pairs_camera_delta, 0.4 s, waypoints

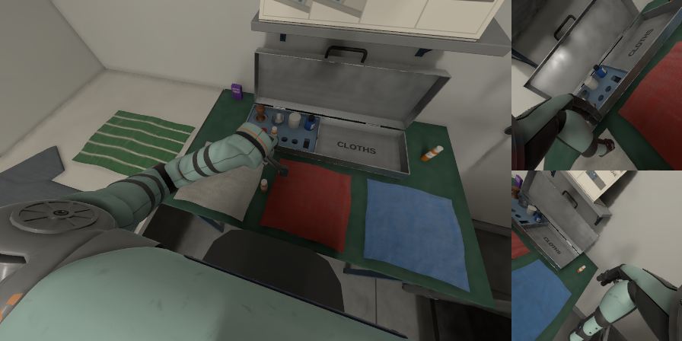R 516 74 186, 4 47 88, 29 -85 44, 81, tips 13 -10 103, 18 89 104, 3 90 105. L 42 -42 528, 4 46 89, -38 83 -42, 36, tips 13 -15 105, 18 -63 105, 3 -64 106. Base. Head 17 54. Camera 543, -4 -47 -88

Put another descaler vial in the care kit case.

R: position x=+0 y=+0 z=+0 rotation rx=+0.1 ry=+0.1 rz=+0.0 | L: position x=-13 y=+65 z=-18 rotation rx=-0.6 ry=+0.3 rz=+0.4 grip=+2 thumb thumb_x=+0 thumb_y=+0 thumb_z=+0 index index_x=+0 index_y=-1 index_z=+0 middle middle_x=+0 middle_y=-1 middle_z=+0 | base forward=+0 left=+0 turn_left=+0.0 | head pan=-0.1 tilt=+0.0
